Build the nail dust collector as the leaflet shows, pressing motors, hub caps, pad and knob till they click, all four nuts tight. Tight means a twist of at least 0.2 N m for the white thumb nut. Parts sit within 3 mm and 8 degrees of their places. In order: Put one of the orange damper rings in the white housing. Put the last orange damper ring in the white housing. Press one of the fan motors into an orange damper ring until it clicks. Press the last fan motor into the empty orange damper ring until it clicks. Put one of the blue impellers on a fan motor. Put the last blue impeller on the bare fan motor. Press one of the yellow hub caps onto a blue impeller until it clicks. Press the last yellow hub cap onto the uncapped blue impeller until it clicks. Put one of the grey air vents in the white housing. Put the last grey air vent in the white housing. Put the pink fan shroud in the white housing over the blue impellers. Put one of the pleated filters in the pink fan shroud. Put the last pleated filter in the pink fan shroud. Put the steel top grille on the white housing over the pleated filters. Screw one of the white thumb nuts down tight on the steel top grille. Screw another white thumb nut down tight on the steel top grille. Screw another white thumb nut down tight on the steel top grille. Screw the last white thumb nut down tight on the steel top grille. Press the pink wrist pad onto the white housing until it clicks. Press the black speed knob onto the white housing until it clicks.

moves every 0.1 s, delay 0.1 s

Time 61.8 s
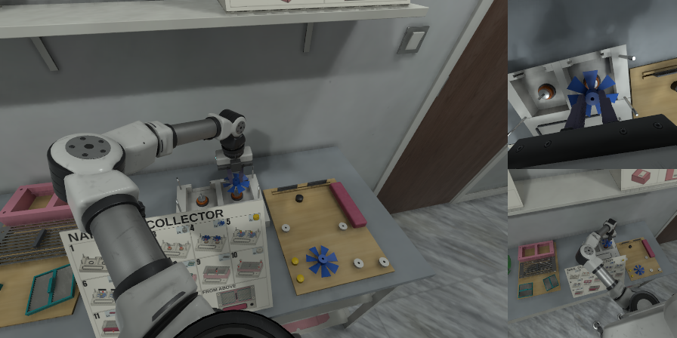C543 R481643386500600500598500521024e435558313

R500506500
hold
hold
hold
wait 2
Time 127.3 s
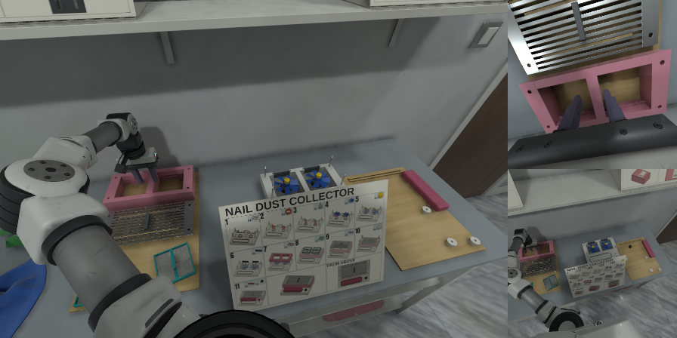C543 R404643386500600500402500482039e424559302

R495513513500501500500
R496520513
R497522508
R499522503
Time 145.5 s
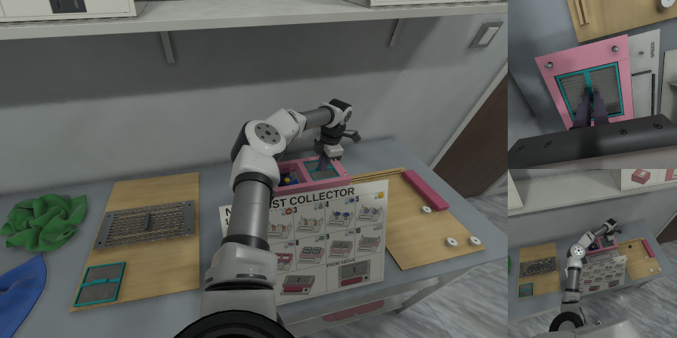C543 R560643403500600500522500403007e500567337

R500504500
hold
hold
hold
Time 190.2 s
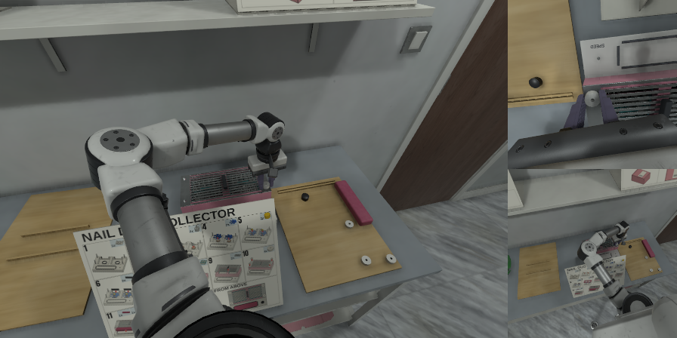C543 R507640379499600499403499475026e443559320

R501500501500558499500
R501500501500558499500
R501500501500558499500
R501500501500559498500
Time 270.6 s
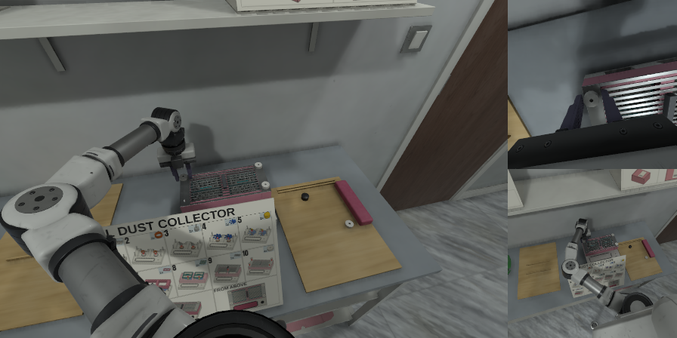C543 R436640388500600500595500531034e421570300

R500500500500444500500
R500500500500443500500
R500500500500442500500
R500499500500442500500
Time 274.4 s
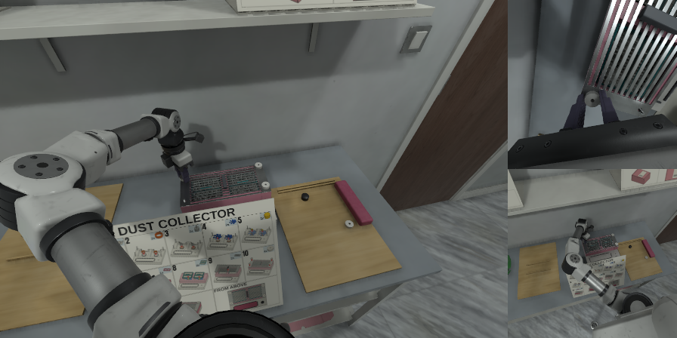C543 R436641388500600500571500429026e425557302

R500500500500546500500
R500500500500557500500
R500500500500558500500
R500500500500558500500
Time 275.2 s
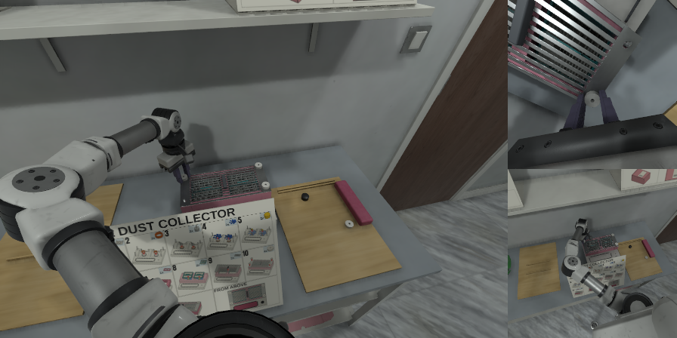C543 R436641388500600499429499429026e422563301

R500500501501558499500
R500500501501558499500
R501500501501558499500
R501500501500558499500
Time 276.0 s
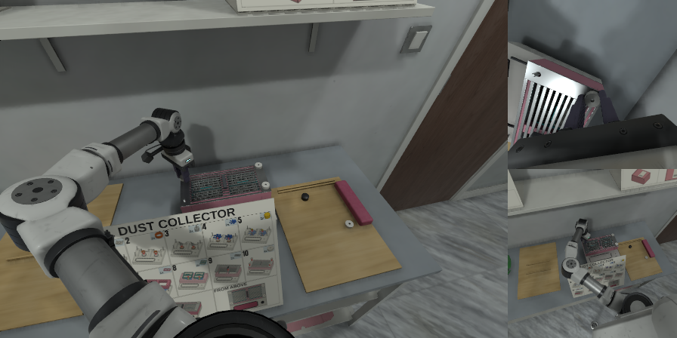C543 R435641388499600500436499577026e421567300

R501500501500559499500
R501500501499558499500
R502500501499558499500
R502500501499558499500
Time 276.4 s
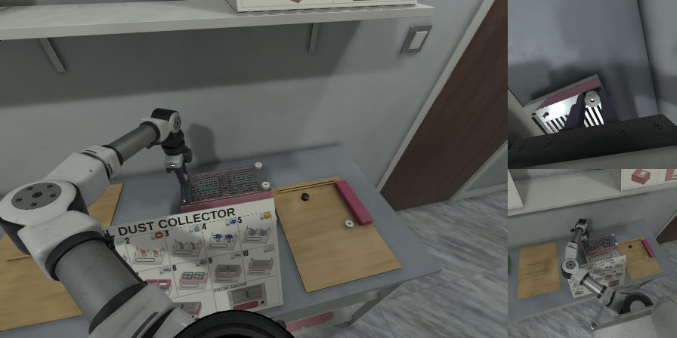C543 R435641388499600501504500600026e421569299

R501500501499558499500
R501500501499558499500
R501500500500556500500
R501500500500545500500
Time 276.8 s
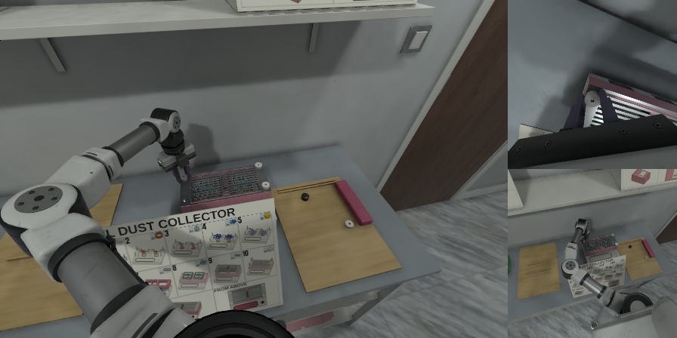C543 R435641388500600500582500557026e420571299

R501500500500531500500
R501499500500519500500
R501499500500510500510
R501499500500505500507
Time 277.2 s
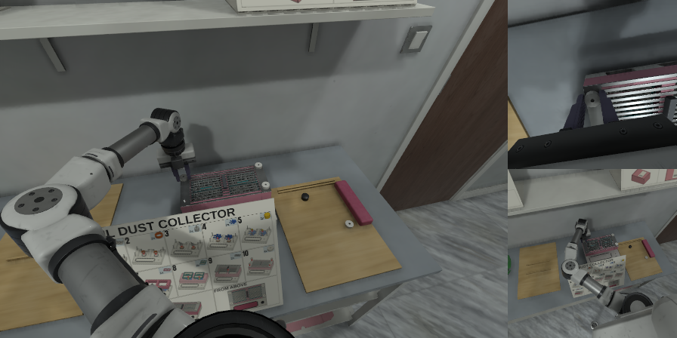C543 R436641388500600500596500527026e420571299

hold
hold
R500501500500495500500
R500501500500476500500
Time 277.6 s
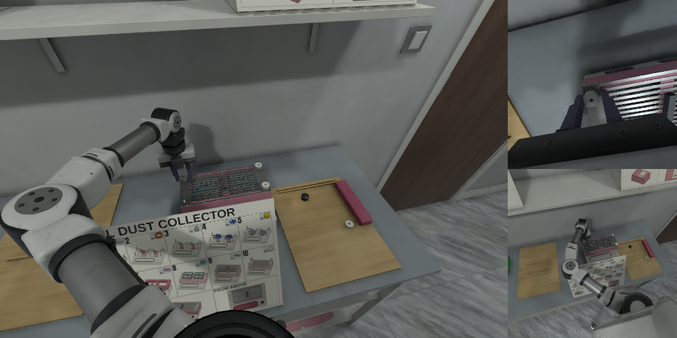C543 R436641388500600500596500528033e421571299

R500500500500456500500
R500499500500445500500
R500500500500442500500
R500500500500441500500
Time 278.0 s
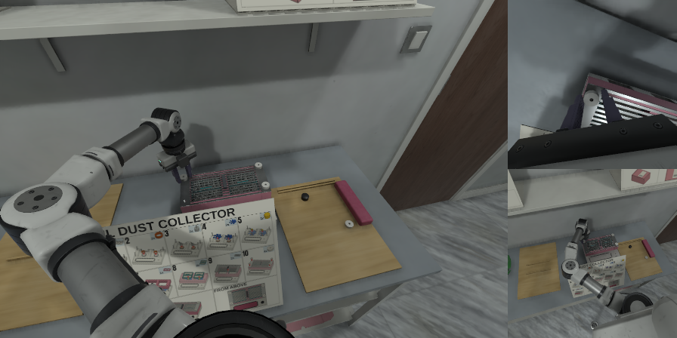C543 R436641388500600500554500584033e421570299

R500500500500442500500
R500500500500442500500
R500500500500442500500
R500500500500442500500
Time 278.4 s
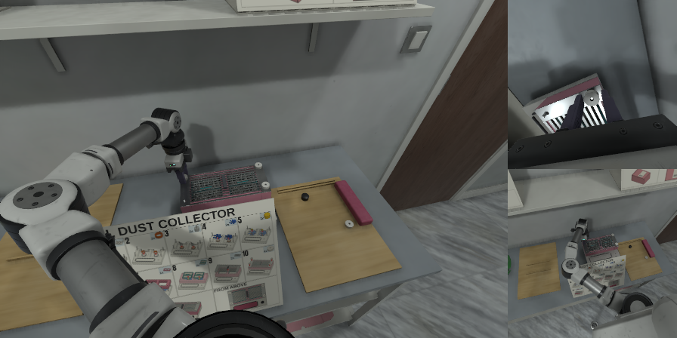C543 R436641388500600500484500599033e421569300

R500500500500442500500
R500500500500442500500
R500500500500442500500
R500500500500442500500
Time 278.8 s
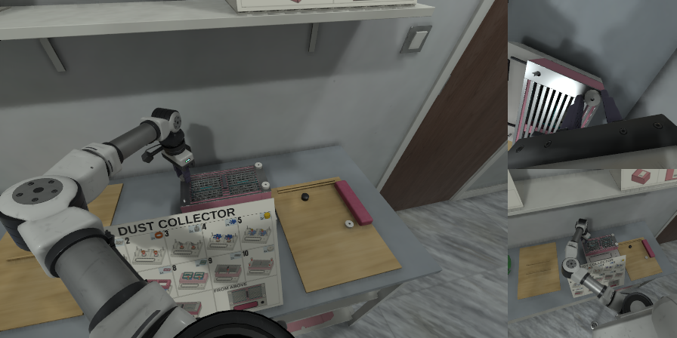C543 R436641388500600500411500546033e421566300

R500500500500442500500
R499500500500442500500
R499500500500442500500
R500500500500441500500
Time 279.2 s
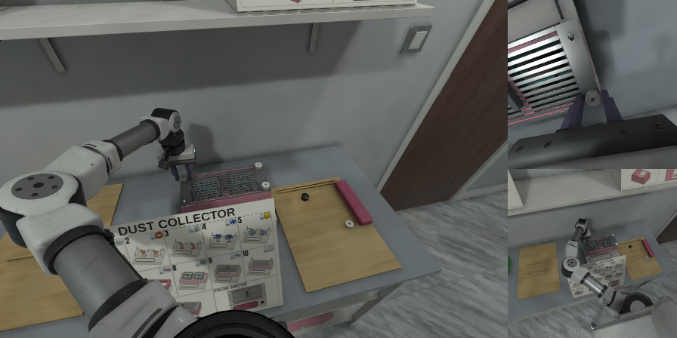C543 R436641388500600500403500475033e422565300

R500500500500442500500
R500500500500442500500
R500500500499442500500
R500500500499442500500
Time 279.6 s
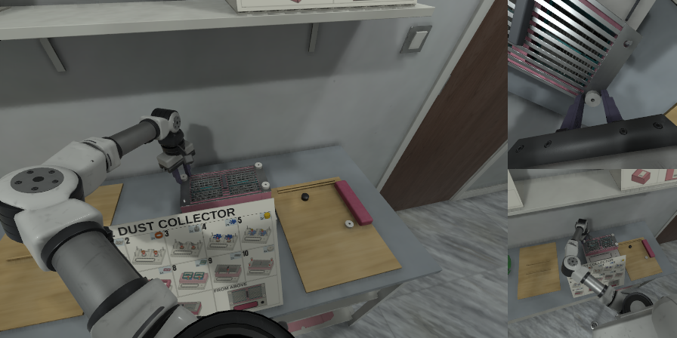C543 R436641388500600500464500407033e423561301

R500500500500445501500
R500500500500459501500
R501499500500475500500
R500500500500488500500
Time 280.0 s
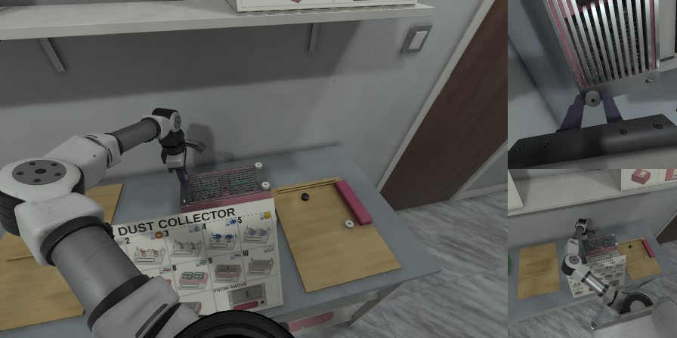C543 R436641388500600500523500403033e424559301

hold
hold
R500500500500501500482
hold
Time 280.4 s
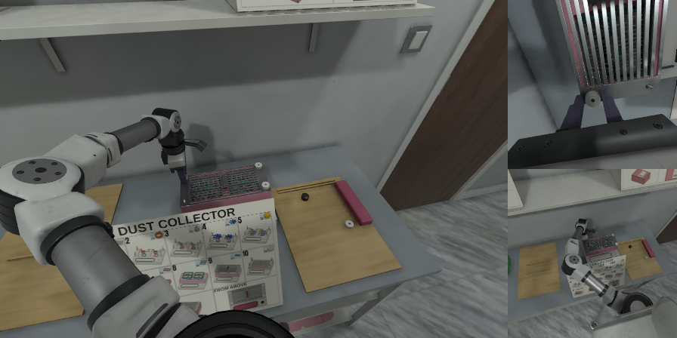C543 R436641388500600500526500404033e424559301

hold
hold
hold
hold
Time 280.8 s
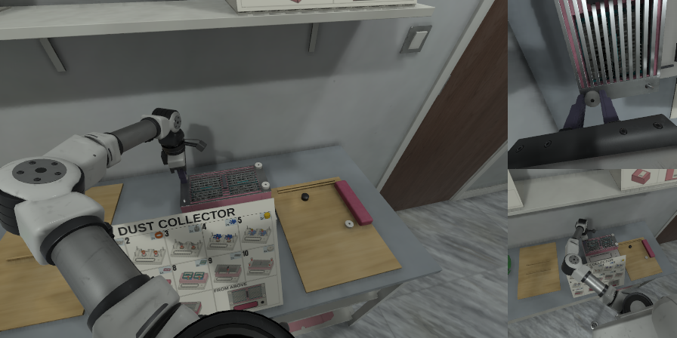C543 R436641388500600500526500403026e424559301

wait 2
R500500500500523500500
R500500500500546499500
R500500500500557499500
R500500501500558500500
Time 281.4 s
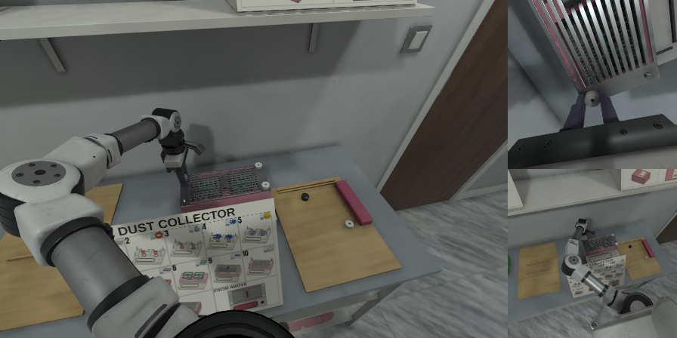C543 R436641388500600500485500401026e423561301

R500500501500558500500
R500500501500558499500
R500500501500558499500
R500500501500558499500
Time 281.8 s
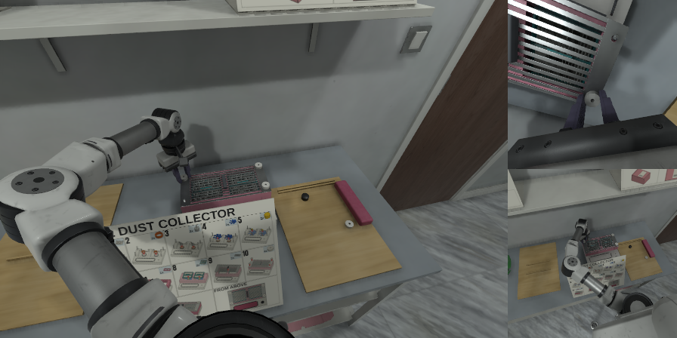C543 R436641388500600500416500445026e422564301

R501500501501558499500
R501500501501559499500
R501500501501559499500
R501500501500558499500
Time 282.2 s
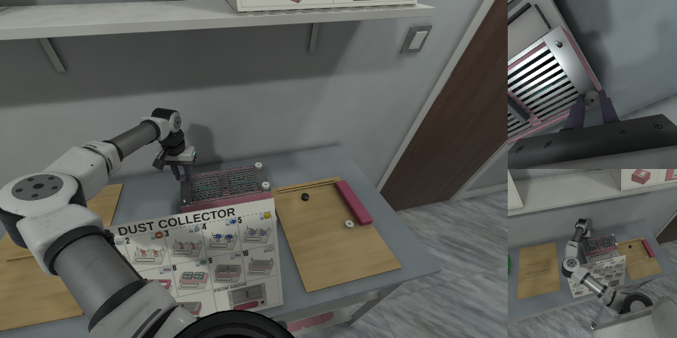C543 R436641388499600500401499515026e422565300

R501500501500558499500
R501500501500558499500
R502500501500558499500
R502500501500558499500
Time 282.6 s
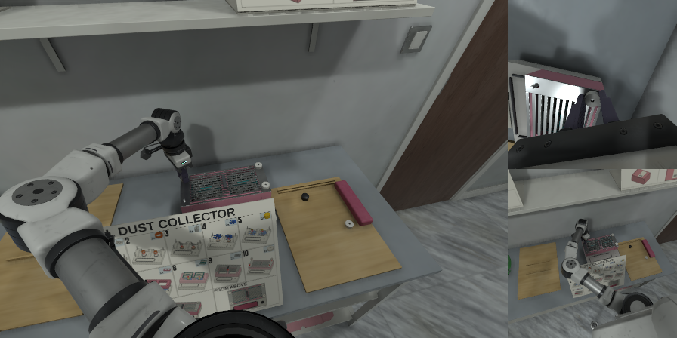C543 R435641388499600500454499589026e421568300

R502500501500559499500
R502500501499556499500
R502500501499543499500
R501500501500529499500
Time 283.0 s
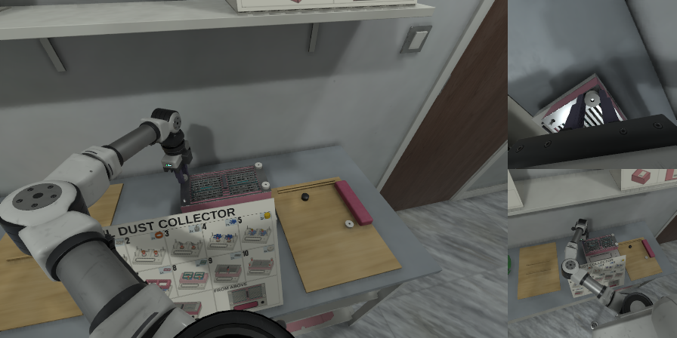C543 R436641388500600500531501595026e421570300

R500500501501517500500
R500500501501510500500
hold
R500500502500502500500
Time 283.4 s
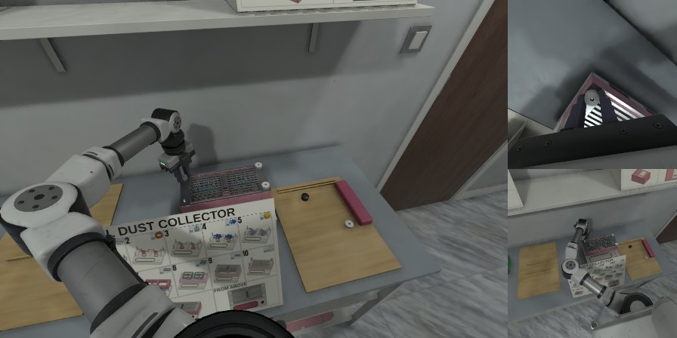C543 R436641388500600500550500587024e421570300

hold
hold
R500500501500510500500
R500500501501519500500
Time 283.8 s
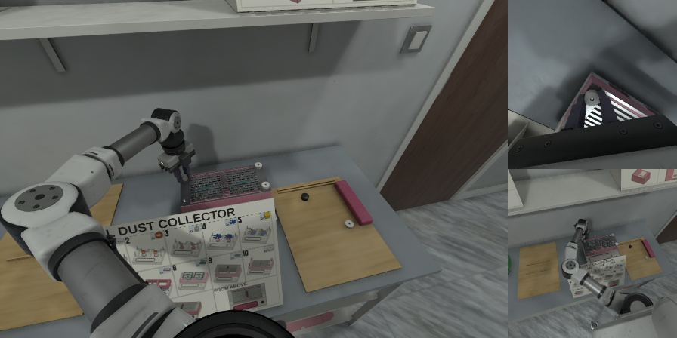C543 R436641388500600499555500583024e421570300

R500500502501518500500
R500500502500511500500
R500500502500506500500
hold
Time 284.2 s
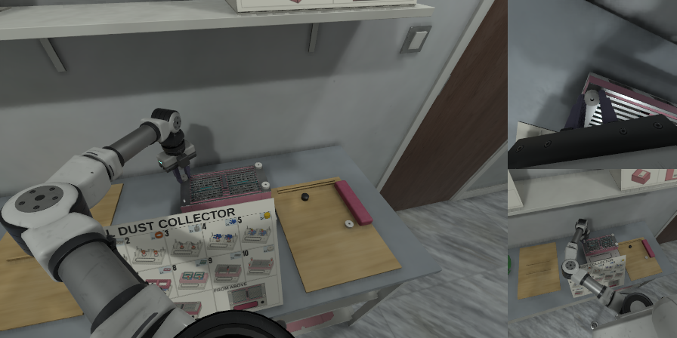C543 R436641388500600499568500573024e421570300

hold
R500500502501505500500
R500500502501509500500
R500500502501510500500
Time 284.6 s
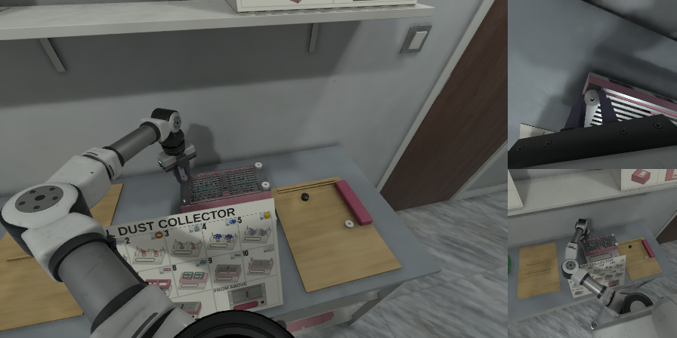C543 R436641388500600499571500570024e421570300

R500500502501509500500
R500500502501506500500
hold
hold
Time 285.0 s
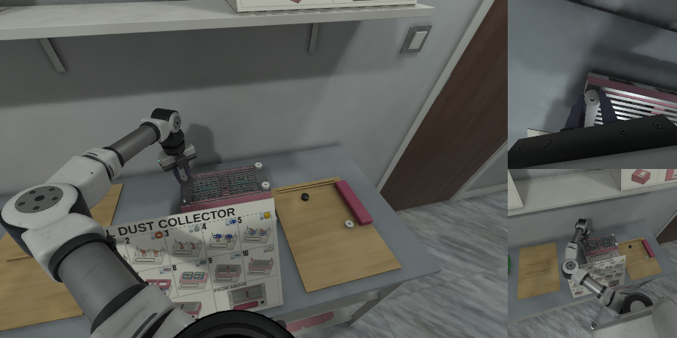C543 R436641388500600500577500564024e421571300

R500500502501502500511
hold
hold
hold
R500500500500500500500
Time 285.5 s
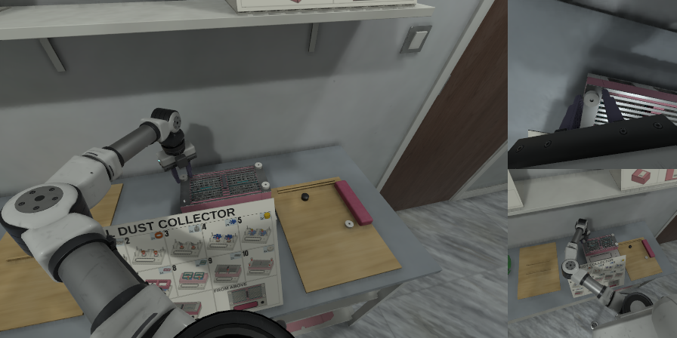C543 R436641388500600500578500562035e421570299

hold
hold
R501490499
R503480499500499500500
R515475497500495500500
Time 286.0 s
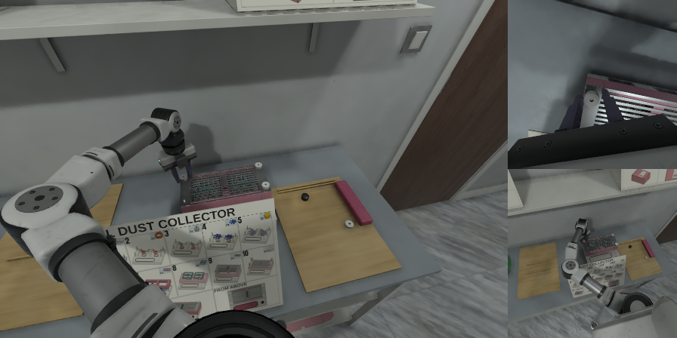C543 R436638388500600500578500563035e421568299

R529479494500489500503
R543488492500485500500
R549497490499482500500
R553502490499481500500
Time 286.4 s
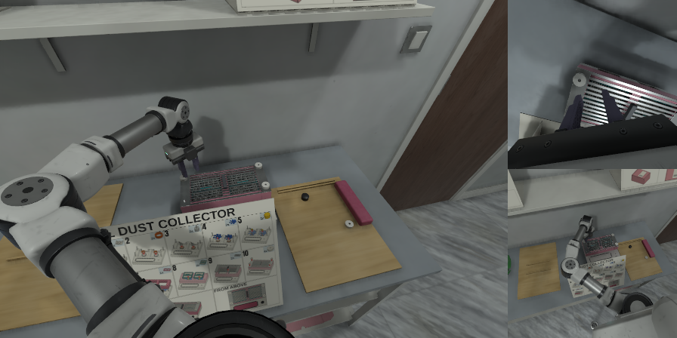C543 R449631385500600500567500575035e422564300

R553503490500481500500
R553502490500481500500
R553502489500480500500
R552502490500480499500
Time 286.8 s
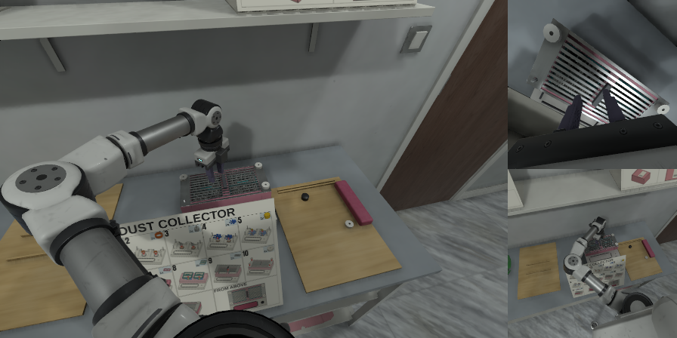C543 R471632381499600500544500590038e426562305

R552502490500481499500
R553502490500481500500
R553502490499481500500
R553502490500480500500
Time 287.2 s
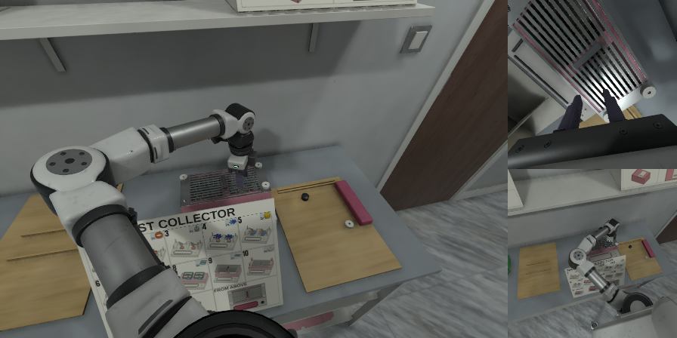C543 R494633377499600500517500599038e434560313

R552502490500480500500
R552503489500481500500
R552505489500481499500
R552508488500481500500
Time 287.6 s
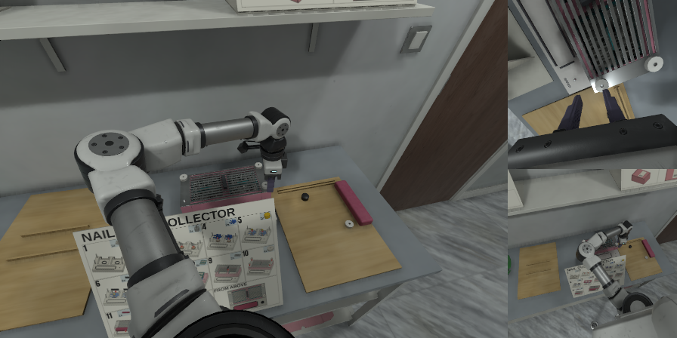C543 R516634373500600500489500599038e445559322

R552511487500481500500
R552512486500480500500
R551512485500480499500
R551512484500481500500
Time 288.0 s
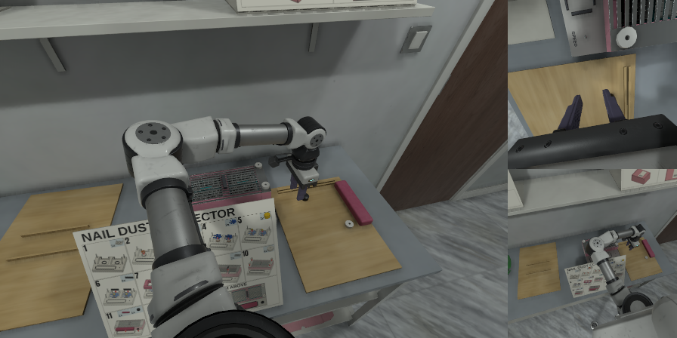C543 R537639368500600500461500592038e460561330

R551512483500481500500
R551512483501481500500
R550512483501481500500
R549512483500481500500
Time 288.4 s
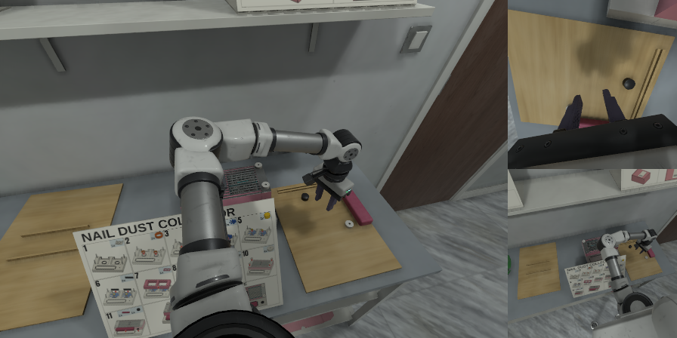C543 R556643362500600500441500580038e473563334

R545511485500482499500e537511506
R535509488500486499500e529512504
R523506492500491500500e520507502
R511503496
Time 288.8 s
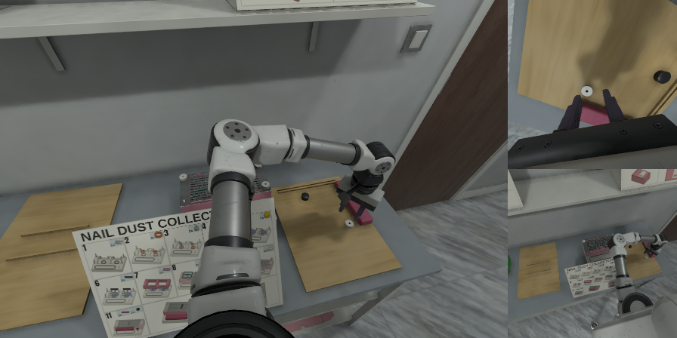C543 R574647356500600500423500563038e488566337

R504502498
hold
hold
hold
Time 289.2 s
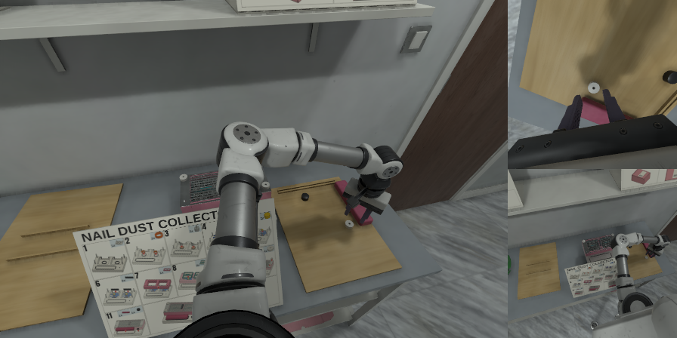C543 R577649354500600500421500561038e492567337

hold
R499508501
R499517502500499500500
R499523502
R500523502
R499520501
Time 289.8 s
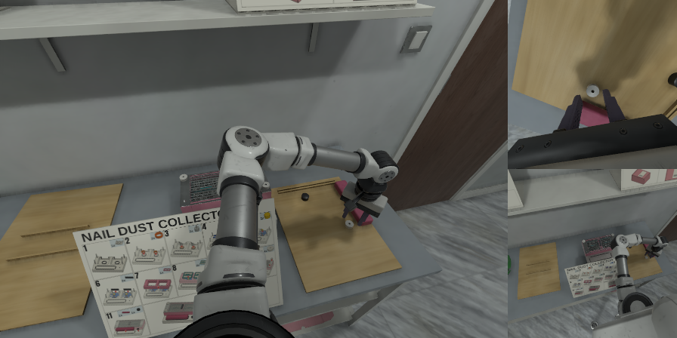C543 R577654355500600500420500560038e492571338

R500516500
R500510500
hold
R500500500
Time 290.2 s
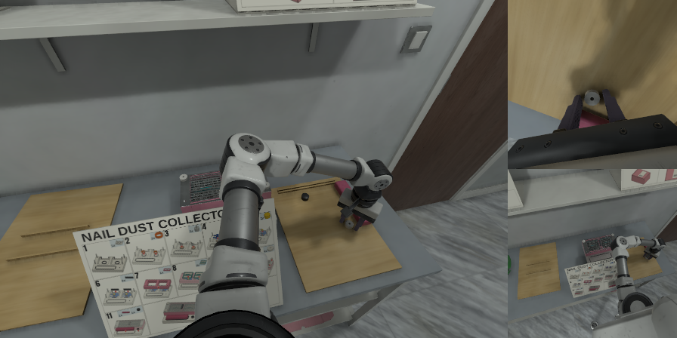C543 R577661355500600500420500560038e493574338

R500499500501500500477
hold
R500500500
hold
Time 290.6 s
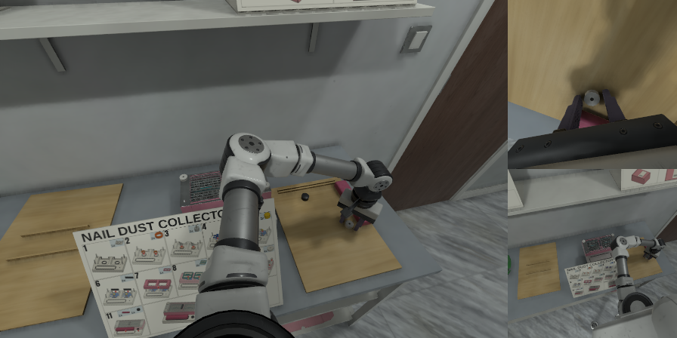C543 R577661355500600501420500560030e493574338

hold
hold
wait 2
R500490500
R499478500
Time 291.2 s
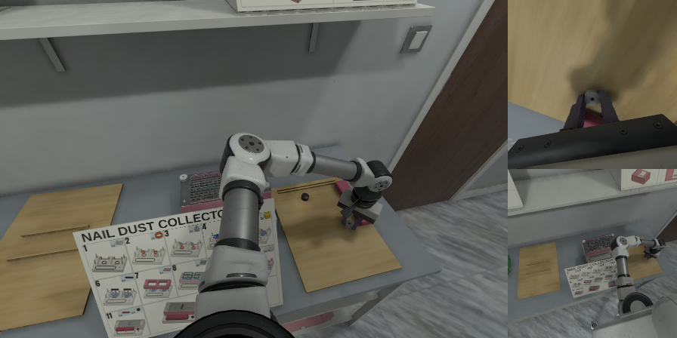C543 R577660355500600501420500560026e493573338

R495465501500497500500
R489461503499493500500
R479470507499487500500
R472483510500483500500
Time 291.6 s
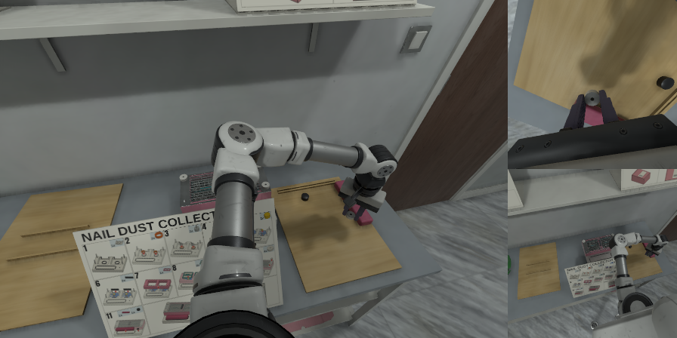C543 R572646357500600500415500552026e487565337

R469492511500480500500
R469493510500480500500
R469493510499480500500
R469493510500480500500
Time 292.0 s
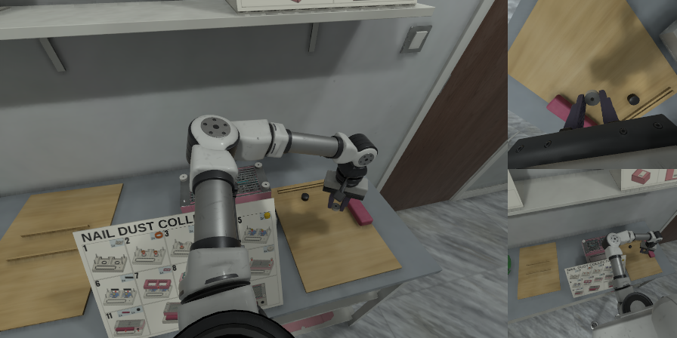C543 R559643361501600500403500526026e475562335

R469493510500480501500
R469493510500480501500
R469493510500480500500
R469493510500481500500
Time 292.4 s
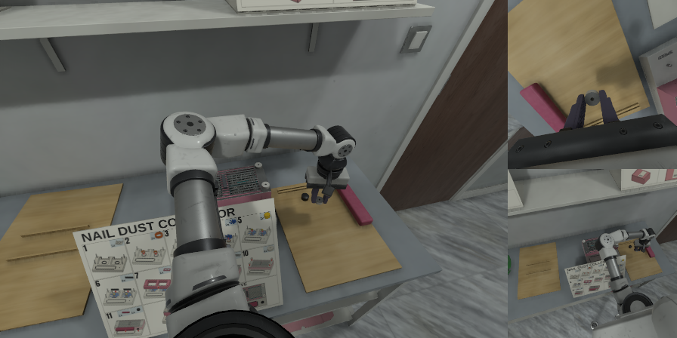C543 R546640365500600501400500496026e465558331

R469493509499481500500
R468494508499480500500
R468494507500480500500
R468493506500480501500
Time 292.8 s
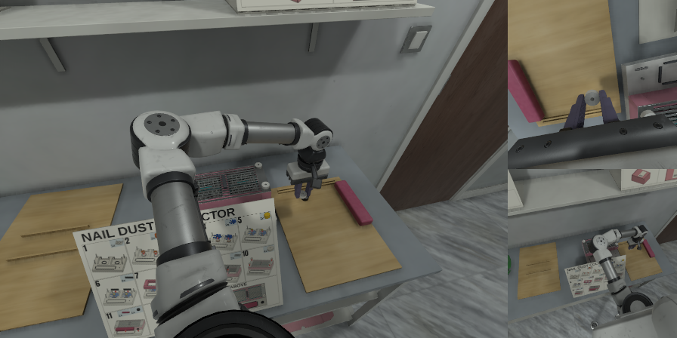C543 R533637368501600500405501468026e456555327

R468493505500481501500
R467493503500481500500
R467493502500480500500
R467493501500480500500
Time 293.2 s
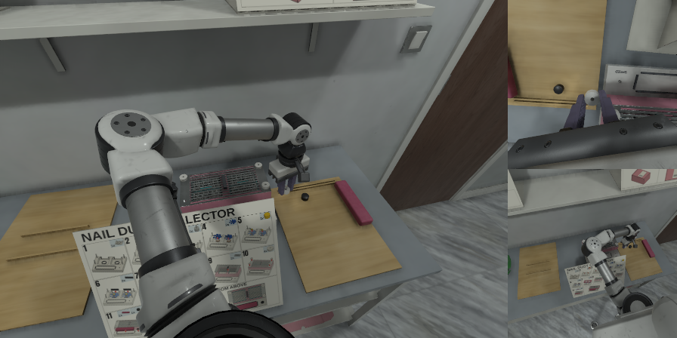C543 R519634370500600500418500443026e447552321

R467495499500480501500
R467497499500480501500
R467498499500480500500
R468498499499480500500
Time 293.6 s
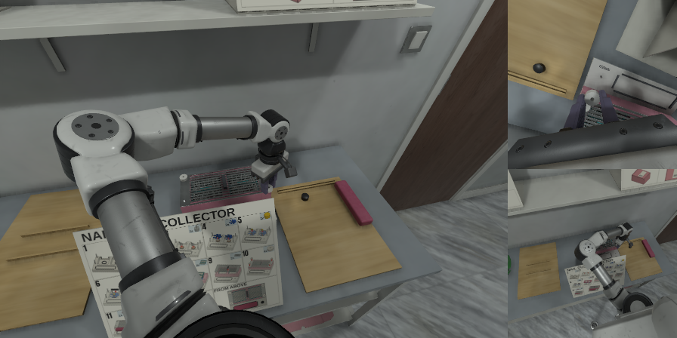C543 R506632370500600500438500422026e439548314

R468498498499481500500
R467499498500481500500
R467499498500480500500e482498481
R467499498500480500500e481506482
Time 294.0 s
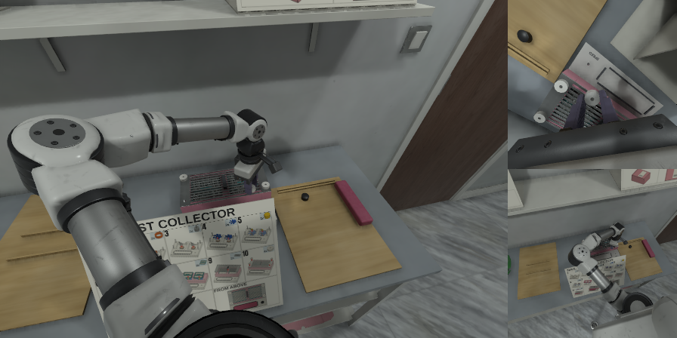C543 R493632369500600500459500409026e434546308

R467499498500480501500e479512482
R467499498500480501500
R468499498500480500500
R467499499500481500500
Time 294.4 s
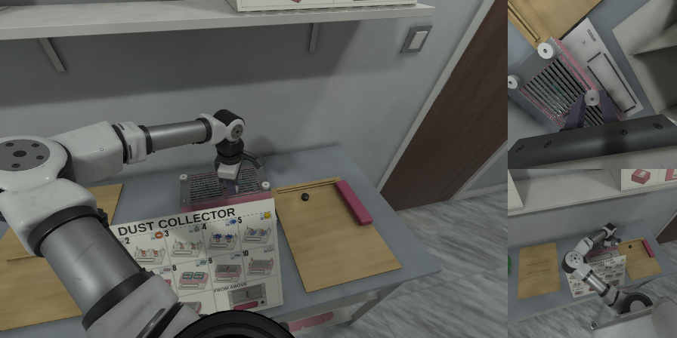C543 R480631368500600500487500401026e426549300

R467499499500481500500
R467498498500480500500
R468498498500480500500
R467498498500480500500
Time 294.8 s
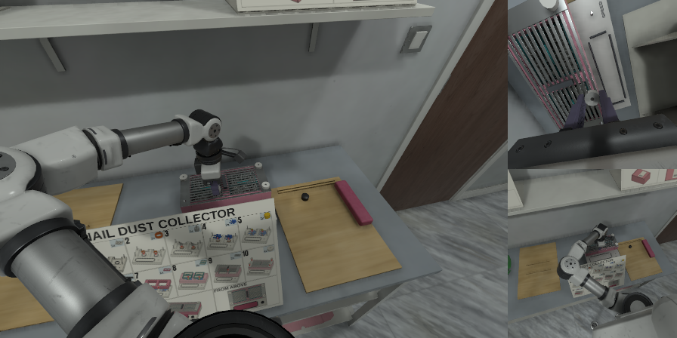C543 R464631367500600500519500402026e421547291

R467499498500480501500
R468499498500480501500
R469500498500481500500
R470502499500482500500
